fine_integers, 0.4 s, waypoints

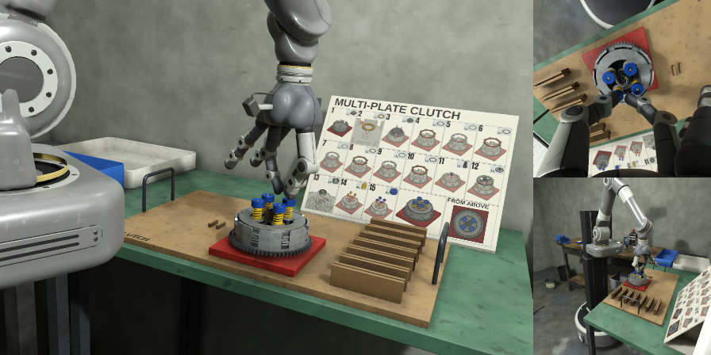R 513 35 136, 0 0 -100, 4 100 0, 8, tips 0 -16 176, 30 124 157, 0 14 178, -30 123 158. Camera -69 -545 360, 66 71 -25, 74 -66 7
51281,3452,13630,630,31405,44,756,0,-1648,17592,3034,12421,15727,0,1439,17817,-3034,12324,15837

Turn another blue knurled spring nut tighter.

51523,3002,13587,-10322,29670,5,741,0,-1611,17594,3034,12492,15664,0,1374,17847,-3034,12489,15752
